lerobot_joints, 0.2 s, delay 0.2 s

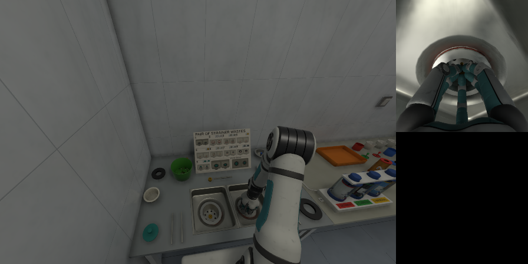R joints 28 39 127 0 14 -17, 403 -185 768, 0 0 -100, 98 -20 0, 10, tips 0 -12 147, 13 -4 147, 8 11 147, -7 10 147, -14 -5 147. Torso joints 684. Base. Camera 30 174 1649, 82 -10 -57, -13 -99 0
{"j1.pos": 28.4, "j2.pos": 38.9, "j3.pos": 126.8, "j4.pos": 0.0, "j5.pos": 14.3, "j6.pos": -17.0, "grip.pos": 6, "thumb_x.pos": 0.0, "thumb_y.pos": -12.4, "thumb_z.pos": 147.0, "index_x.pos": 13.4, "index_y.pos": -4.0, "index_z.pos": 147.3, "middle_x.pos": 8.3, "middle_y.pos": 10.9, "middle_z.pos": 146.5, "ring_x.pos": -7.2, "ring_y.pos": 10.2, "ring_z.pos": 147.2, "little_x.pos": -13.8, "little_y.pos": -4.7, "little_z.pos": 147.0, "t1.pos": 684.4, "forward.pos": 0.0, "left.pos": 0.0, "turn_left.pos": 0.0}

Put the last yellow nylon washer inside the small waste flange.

{"j1.pos": 28.4, "j2.pos": 38.9, "j3.pos": 126.9, "j4.pos": 0.0, "j5.pos": 14.3, "j6.pos": -17.0, "grip.pos": 10, "thumb_x.pos": 0.0, "thumb_y.pos": -15.0, "thumb_z.pos": 146.0, "index_x.pos": 15.5, "index_y.pos": -5.1, "index_z.pos": 146.2, "middle_x.pos": 8.8, "middle_y.pos": 12.3, "middle_z.pos": 146.5, "ring_x.pos": -9.3, "ring_y.pos": 13.3, "ring_z.pos": 146.3, "little_x.pos": -14.3, "little_y.pos": -4.7, "little_z.pos": 146.0, "t1.pos": 684.4, "forward.pos": 0.0, "left.pos": 0.0, "turn_left.pos": 0.0}
